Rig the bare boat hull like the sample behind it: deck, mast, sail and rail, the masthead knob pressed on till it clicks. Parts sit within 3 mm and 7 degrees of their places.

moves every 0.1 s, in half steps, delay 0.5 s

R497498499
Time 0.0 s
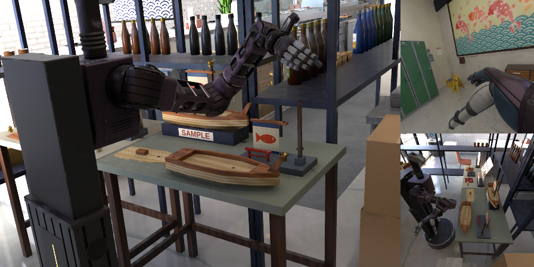C517 R566538502570554453463472412081t513490603i518589604m503590605r489590602l476588586e504572568

hold
Ri501500500r500491501l500498501
Rm501500500r500464495l502480506
Ri502500500m502500500r502447473l505455497
Rr502458456l506449473
Rr502481463l503469461
Rl501490471
Rl500500487
Rr500500496l501500495
E493500
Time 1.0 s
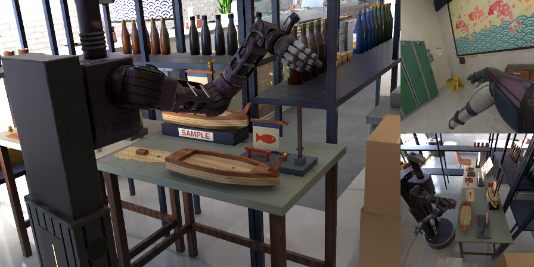C517 R566538502570554453463472412081t513490603i519589604m504590605r489552595l478565591e504572568

Rr500500498 E474498
E446497
E414495
E385493
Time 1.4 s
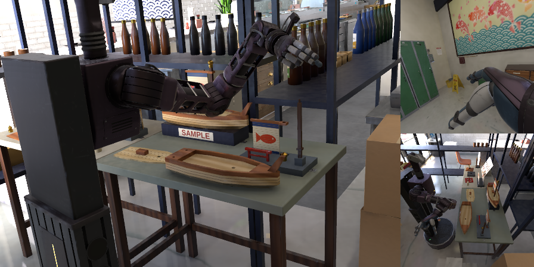C517 R566538502570554453463472412081t513489603i520589604m505590605r491533559l482532553e504572568

E361492
E343491
E333490
E331490
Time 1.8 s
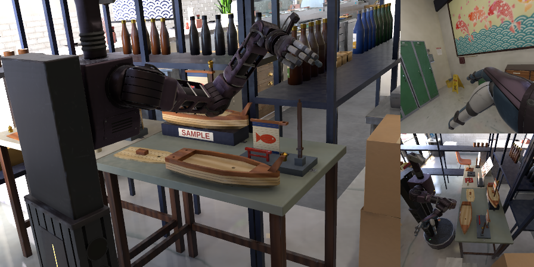C517 R566538502570554453463472412081t513489603i520589604m505590605r491533556l482532550e504572568

E338491
E353492
E376493
E404494
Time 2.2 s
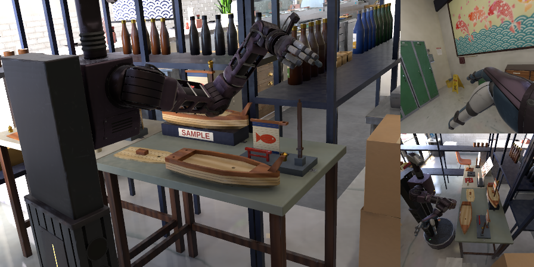C517 R566538502570554453463472412081t513489603i520589604m505590605r491533556l482532550e504572568

E438496
hold
hold
hold
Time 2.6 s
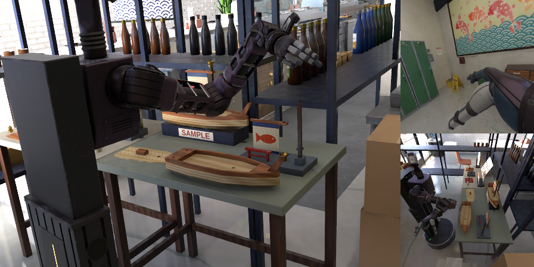C517 R566538502570554453463472412081t513489603i520589604m505590605r491533556l482532550e504572568

hold
hold
hold
hold
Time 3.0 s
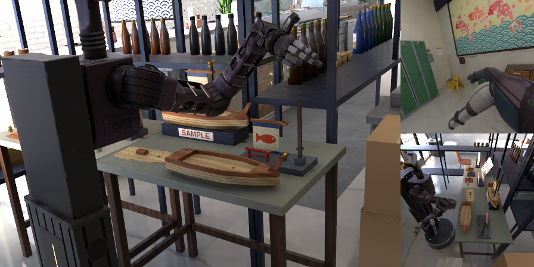C517 R566538502570554453463472412081t513489603i520589604m505590605r491533556l482532550e504572568

B501501502
B502502508
B504504517
B505507527
B507510535
B509512544
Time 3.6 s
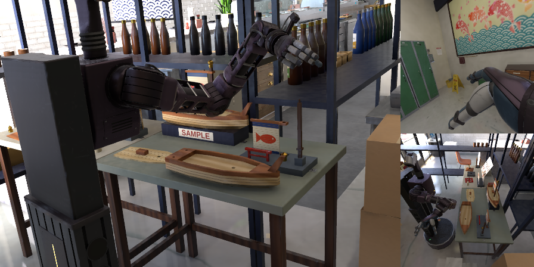C517 R566538502570554453463472412081t513489603i520589604m505590605r491533556l482532550e504572568

B511514552
B512516558
B513518564
B514519570
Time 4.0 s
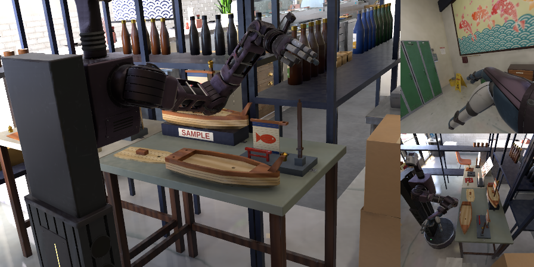C517 R567538513572555457468472410081t513489603i520589604m505590605r491533556l482532550e502572574

B515521576
B516522580
B516523583
B517523584
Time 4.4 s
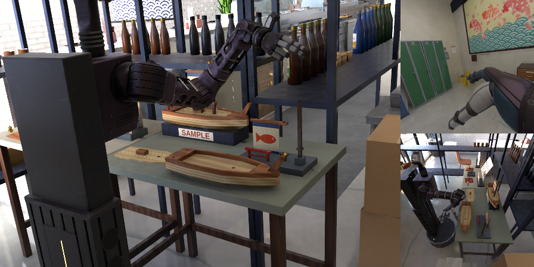C517 R565538543578554469482472406081t513489603i520589604m505590605r491533556l482532550e493572592

B517523585
B517523585
B517524586
B517524584
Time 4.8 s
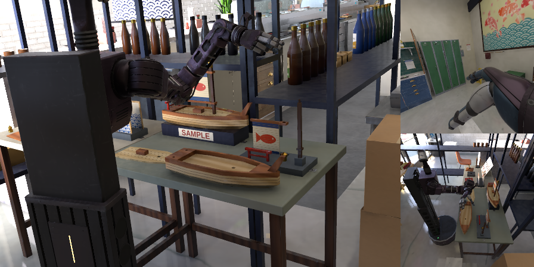C517 R555538585583554487503472404081t513489603i520589604m505590605r491533556l482532550e475572616

R494498497 B516523582
B515521578
B514520573
B514519569
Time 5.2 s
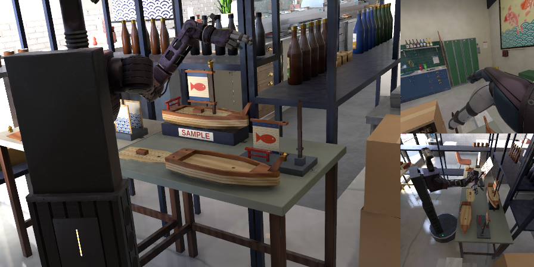C517 R537538623584554505524472407081t513489603i520589604m505590605r491533556l482532550e448572638

B513517562
B511515555
B510513549
B508510540
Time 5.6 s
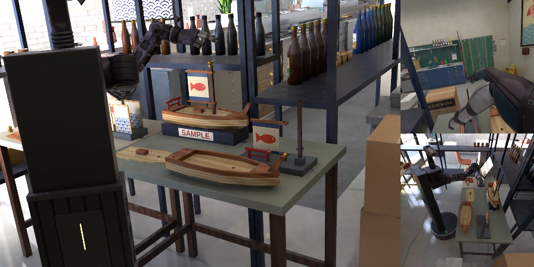C517 R503538663580554527547472416081t513489603i520589604m505590605r491533556l482532550e418572652

B507508531
B505506523
B503504515
hold
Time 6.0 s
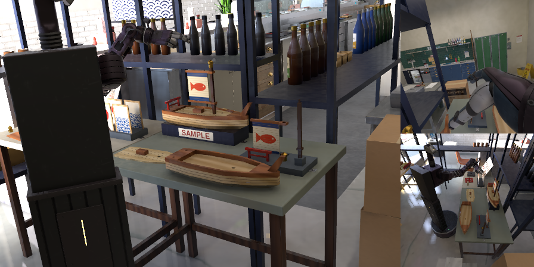C517 R476538684574554540561472426081t513489603i520589604m505590605r491533556l482532550e392572659

hold
hold
hold
hold
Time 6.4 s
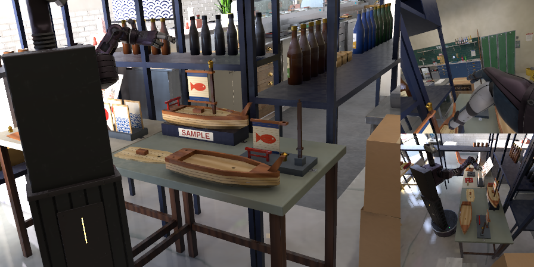C517 R463538691570554546567472431081t513489603i520589604m505590605r491533556l482532550e379572660

R497500498t500501500i500499500m500499500
R494512501499500502500t500504501i500495501m500498500e510516499
R489526507497500505500t500518504i500489503m500490501r500501498l500501498e517528499
R480542525490500513500t500502501i500499501m500497500r500501500l500501500e525530501
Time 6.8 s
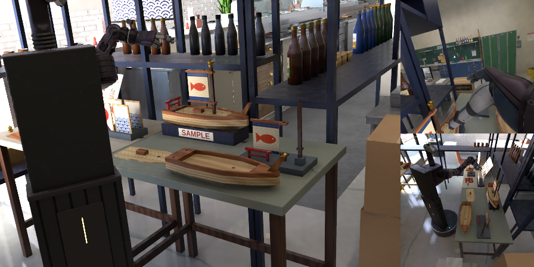C517 R462538692570554547568472432081t513489603i520589604m505590605r491533556l482532550e377572660

R472552541485500521500e516510505
R467564553480500528500r500500501l500500501e491478504
R463574555477500533500e465450499
R460582548474498533500e457440497
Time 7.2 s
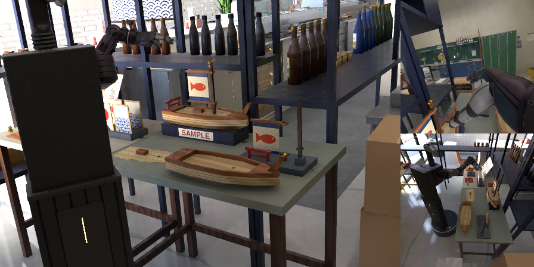C517 R461539692570555547568472432081t513491604i520587605m505589605r491533556l482532550e378573660

R459588536474498533500e461444494
R462596519474498533500e470452495
R465598507474498534500e479462496
R468600499474500534500e487466499
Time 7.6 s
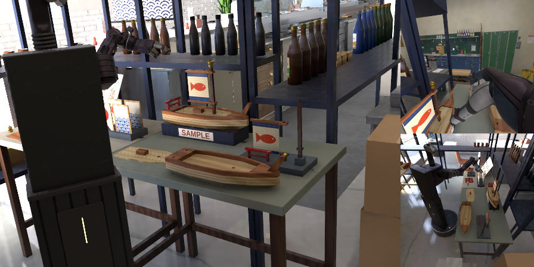C517 R457549699563567541571474434079t513494605i520585606m505585605r492534556l482533550e380575660

R465604495474500533500e493468503
R465604495474500531500e500474504
R467606493473498532500e510478511
R467604493473500532500e522480518
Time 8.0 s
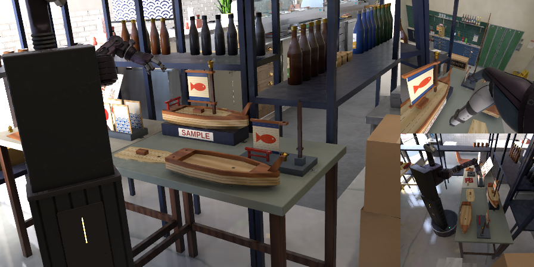C517 R449568707546585528576479439080t513493604i520585606m505586605r492534556l482533550e373565659

R469602493473500532500e529480521
R470602484472500530500e535480524
R475598472472500530500e537486523
R479592458472500530500e538484522
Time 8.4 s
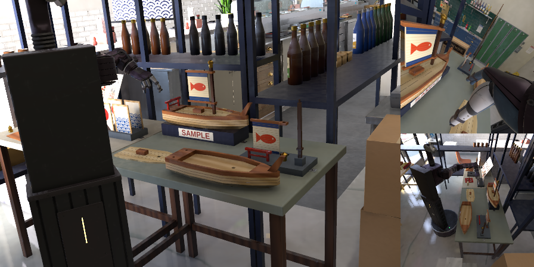C517 R441591706524597509580486442080t513493604i520585606m505586605r492534556l482533550e371559660

R483586447472500530500e539490520
R485580437472498530500e539492520
R487578433474500526500e542498519
R488570443480500521500e539508517
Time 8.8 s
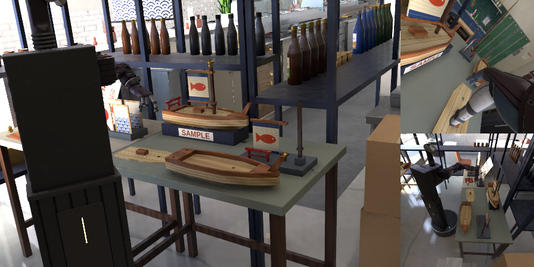C517 R434612703503599490583492444080t513493604i520585606m505586605r492534556l482533550e376555663

R490560459487500513500e527522510
R493546474e512524500
R495532485498500503500
R498516492
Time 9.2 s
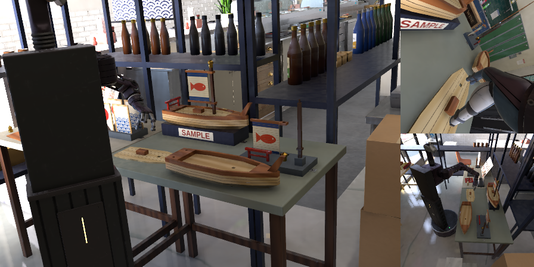C517 R430629693484594471584498446080t513493604i520585606m505586605r492534556l482533550e383554668

R500506496500500500500
hold
hold
hold
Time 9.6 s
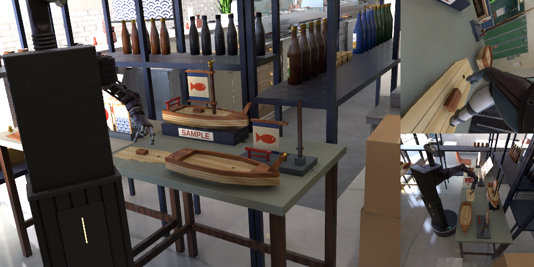C517 R428640685477590463584500446080t513493604i520585606m505586605r492534556l482533550e388557669

hold
R498496496
hold
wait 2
R497506493t500505500i500497500m500495500
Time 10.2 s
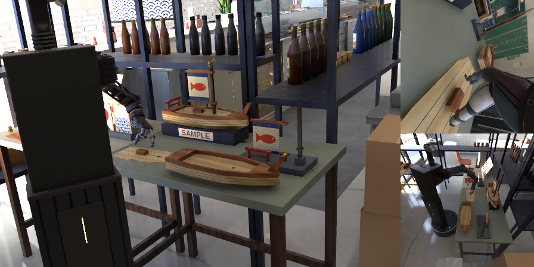C517 R428642685477590463584500446080t513493604i520585606m505586605r492534556l482533550e389558669

R494512487i500497500
R492522483t500505500i500498499m500495500
R492526483t500504500i500502499m500495500
R494524487500502500500t500505500i500503498m500495500
R495516492i500504498m500495500
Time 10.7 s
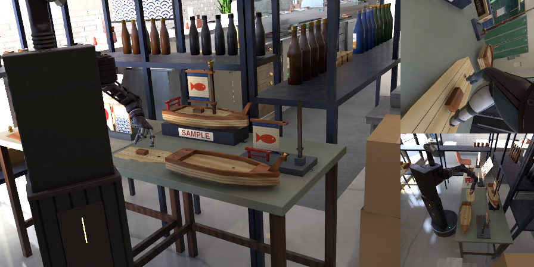C517 R428641685477590463584500446080t513493604i520585606m505586605r492534556l482533550e389558669

R499508494t500504500i501508498m500495500
Rt500504500m500495500
Rt500504500m500495500
Rt500504500m500495500
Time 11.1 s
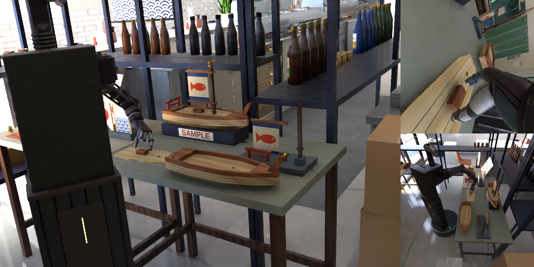C517 R427645682477590463584500446067t513499605i519579607m505579605r492534556l482533550e388560668

R498498499t500504500m500495500
Rt500499500m500495500
Rm500498500
Rt500506500i499497501m500497499r500500499
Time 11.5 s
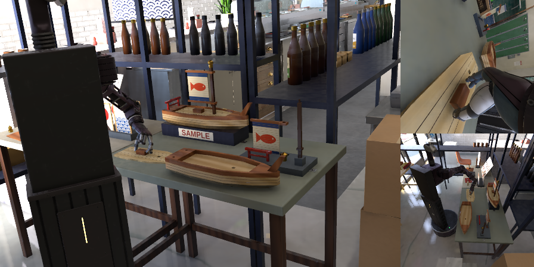C517 R427648681476590463584500445062t513504605i520585606m505573605r492534556l482533550e388562668

Rt501515499i499494502m500495499r500500497l500500498
Rt501520498i499491502m500492498l501500498
Rt501517498m500491498
Rt500515498i500495501m500487497r500500498l501500498
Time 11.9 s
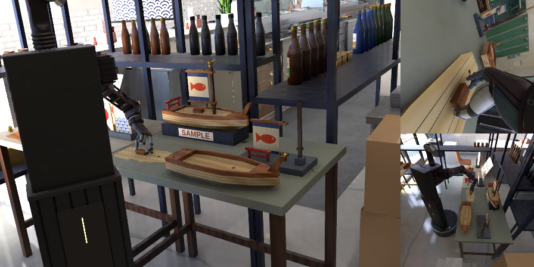C517 R427647681476590463584500445058t513507605i520587605m505568605r492534556l482533550e388562668

Ri500497500m500485497r500500498
R499490497r500500498l500500498e504486505
R499476497r500500498l500500498e501470506
R499460497e497456505
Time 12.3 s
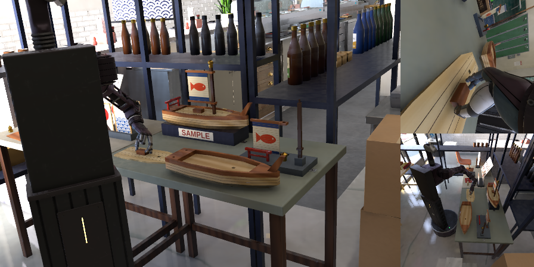C517 R427647681476590463584500445052t513511605i519581607m505569605r492534554l482533549e388562668

R499450497t500517497i500499500m500489498r500500498l500500498e499448506
R505444492t501512497i500494499m500494499r500501498e500440504
R514444485t499493501i501506498m500503502r500501500l501500500
R514462485t499496502i501505498m500499502r500500506l500499506
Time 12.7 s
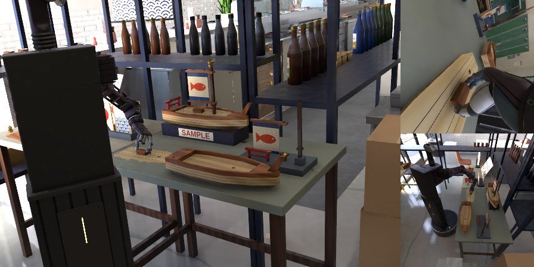C517 R427647681476590463584500445048t514511605i519575607m505569605r492534551l482533546e388561668

R506484490500500500500i501501499m500499502
Rm500497501r500500505
Rt500502501i500495500m500496500
Rt500502501i500495500m500495500
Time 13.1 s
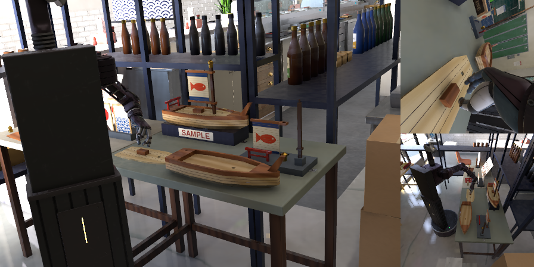C517 R427638681476590463584500445023t514528602i519573607m505555603r492534549l482533544e388552670

Ri500495500m500495500
Rt500504500i500495500m500495500
Rt500505500i500495500m500495500
Rt500505500i500495500m500495500
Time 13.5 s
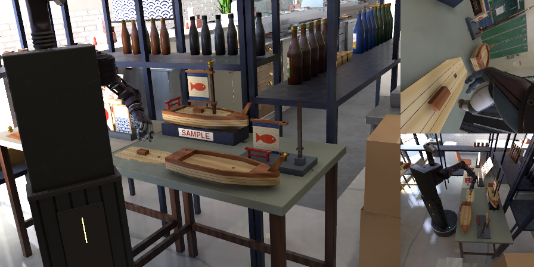C517 R429634679476590463584500445028t513524604i520575605m505554605r492534555l482532550e387547670

Rt500505500i500495500m500495500
Rt500505500i500495500
Rt500505500i500495500
Rt500505500i500495500
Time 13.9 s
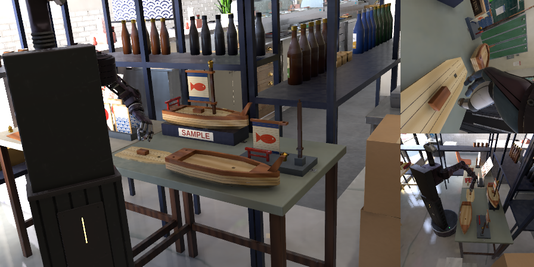C517 R429634679476590463584500445021t513526605i520569605m505549605r492534556l482532550e387547670

Rt500501500i500491500m500504500
R498498496500504500500t499482499i500503500m501518500
R495498492501508498500t499470499i500517500m501529500
R492500486501518498500t500472499m500524500
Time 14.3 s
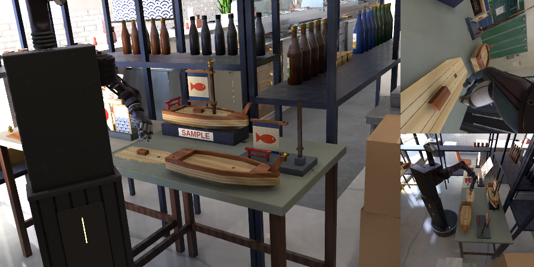C517 R429634679476590463584500445007t513532605i520562605m505542606r492534556l482532550e387547670

R487500480502526497500m499516499
R484498476502532497500
R481498474504536498500t500498500e507490504
R480498471502540497500i500501500e510488504
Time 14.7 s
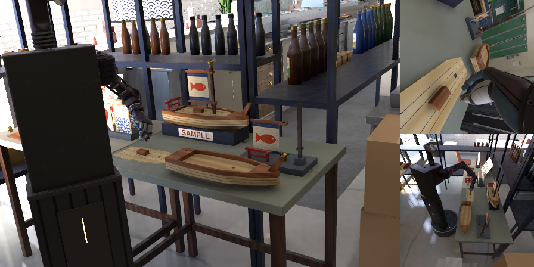C517 R429634679476590463584500445003t513534605i520555606m505545606r492534556l482532550e387547670

R480498471503542495500e511486505
R480498471503542495500
R479498473502542497500
R479500470502542497500
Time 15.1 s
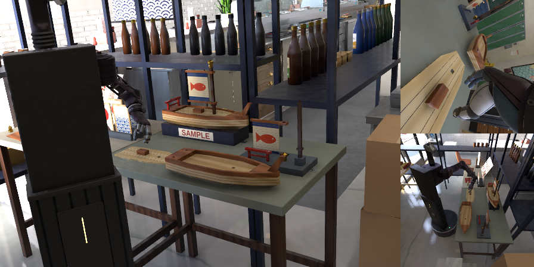C517 R427634676472591469574499433057t513504604i520574606m505574605r492534556l482532550e387547669

R480500471502540497500
R485500474502540497500e514486504
R492500479502540497500e524488508
R503500492500542496500
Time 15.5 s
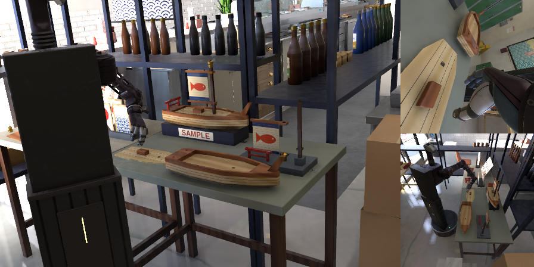C517 R423634672468592479553499415058t513504605i520574606m505575605r492534556l482532550e388544670

R512500507499542494500
R517500518499542494500e542502512
R521500520499540494500e555492513
R521498520500540496500e561486512
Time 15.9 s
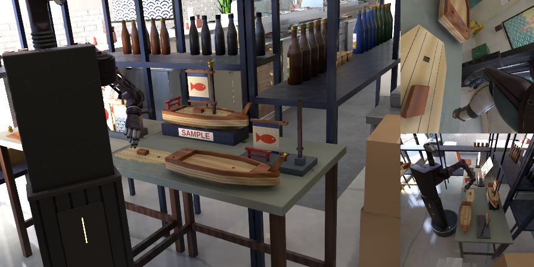C517 R419634667466593490527500404058t513504605i520574606m505575605r492534556l482532550e389542670

R521498520500540496500
R520498522500542496500
R518498521499540494500
R518500521499540494500
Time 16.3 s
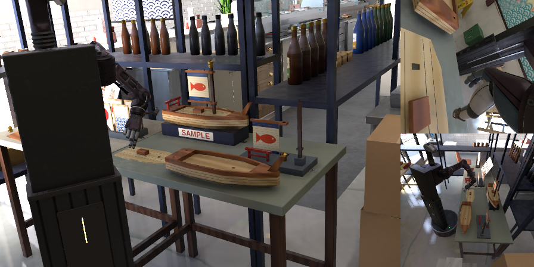C517 R421634667467594498503499400058t513504605i520574606m505575605r492534556l482532550e395542672

R517500518499538497500e536502503
R514508516499534497500e534504502
R508522514499526497500
R502530508499516497500
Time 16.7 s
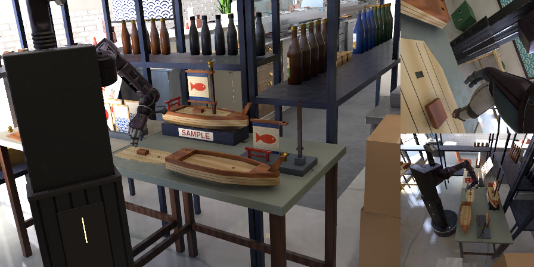C517 R425634672471595507475499403058t513504605i520574606m505575605r492534556l482532550e405540674

R499528506
R497518501
R498508499
hold
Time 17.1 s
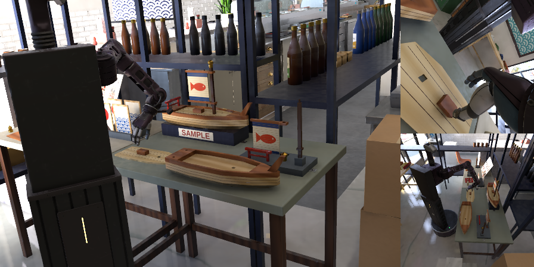C517 R429635677477596513448499415058t513504605i520574606m505575605r492534556l482532550e411541675

hold
R497508498t500505500i500496500m500495500
R496520500503500499500
R494530501t500505500i500496500m500495500
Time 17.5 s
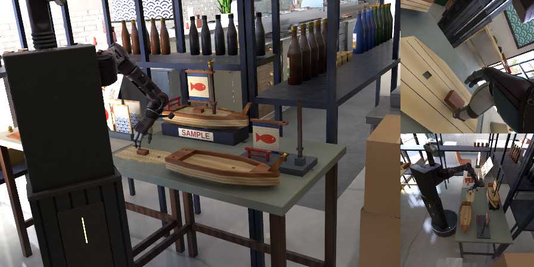C517 R429640679479597514442499418058t513504605i520574606m505575605r492534556l482532550e413546675

R493534503t500504500i500496500m500495500
R494528501t500504500i500495500m500495500
R496522500t500504500m500495500
Rt500504500i500495500m500495500
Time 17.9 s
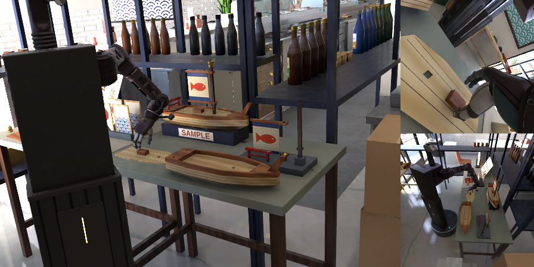C517 R429641679479597514442499418056t513505605i520574606m505574605r492534556l482532550e413546675

Rt500504500i500495500m500495500
Rt500504500i500494500m500495500
Rt500504500i500494500m500495500
Rt500504500i500494500m500495500
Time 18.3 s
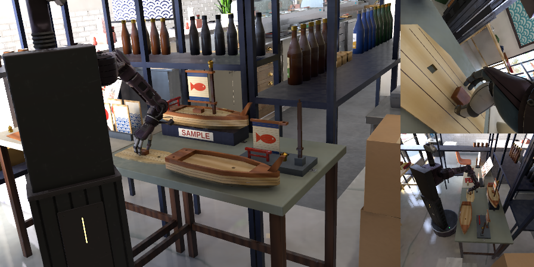C517 R428647679479597515442500418044t513511605i520568606m505567605r492534556l482532550e413552675

Rt499500500i500494500m500495500
Rt500499500i500494500m500495500
Ri500493500m500495500
R498500499i500495500m500501500
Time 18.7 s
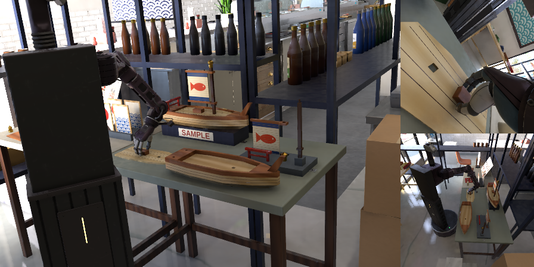C517 R428649679479597515442500418032t513516605i520561606m505560605r492534556l482532550e413553675

Rt500510499i499497499m500498499r500500499l500500499
Rt501518496i499495497m500495497r500500497l501500498
Rt501523494i498492496m500492496
Rt501520495l501500498
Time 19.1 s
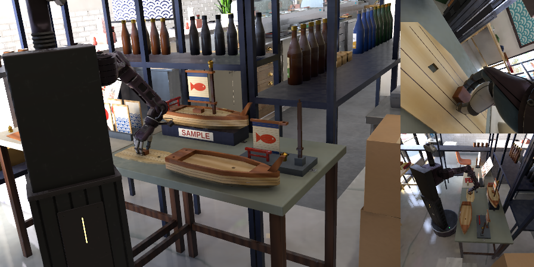C517 R428649679479597515442500418027t513516605i520555606m505555606r492534556l482532550e413553675

Ri498490497m499491497r500500498l501500498
R499496497r500500498
R499484497r500500498l500500498e506484501
R498470499
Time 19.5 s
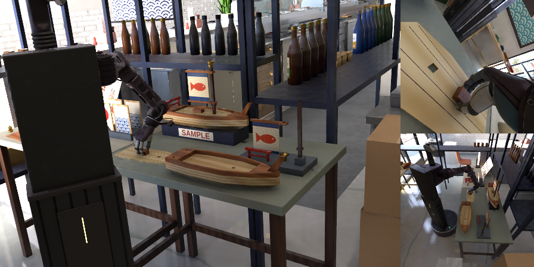C517 R428649679479597515442500418024t513517605i520553605m505553605r492534554l482532549e413553675

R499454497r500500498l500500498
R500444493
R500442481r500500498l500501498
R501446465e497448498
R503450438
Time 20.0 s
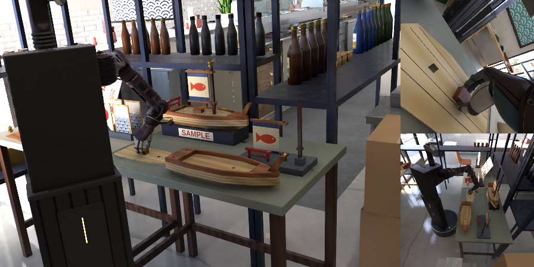C517 R428647679479596516442500418023t512518604i519553605m505553605r492534551l483533546e413552675

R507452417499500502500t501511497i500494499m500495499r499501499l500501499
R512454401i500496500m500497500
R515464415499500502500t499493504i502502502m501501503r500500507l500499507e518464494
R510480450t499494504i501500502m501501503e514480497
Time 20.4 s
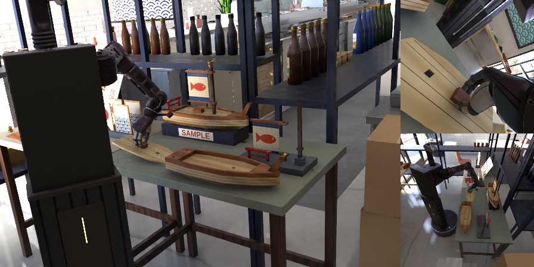C517 R428637677479596516442501418020t512520604i519552605m505552605r492534549l482533544e412543675

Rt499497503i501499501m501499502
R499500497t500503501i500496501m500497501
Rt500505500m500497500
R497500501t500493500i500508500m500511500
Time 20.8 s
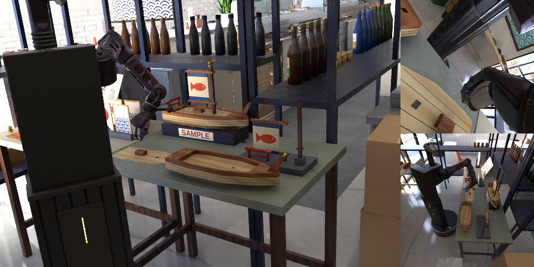C517 R430628662478596516442500419000t513535601i519544604m505544602r491535548l482534543e411533674

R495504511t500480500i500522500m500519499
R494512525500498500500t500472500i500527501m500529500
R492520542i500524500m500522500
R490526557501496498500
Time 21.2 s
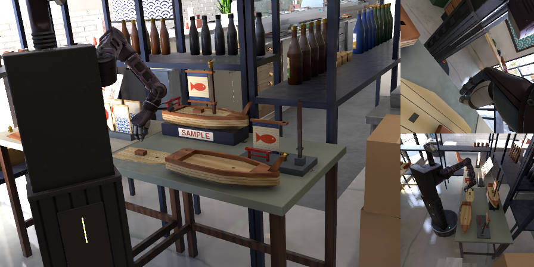C517 R431627658478596516442500419000t512532605i520543605m505543606r492534555l482533550e413530673

R489530566499496497500
R486534564e500538504
R489540545500498500500
R492540524
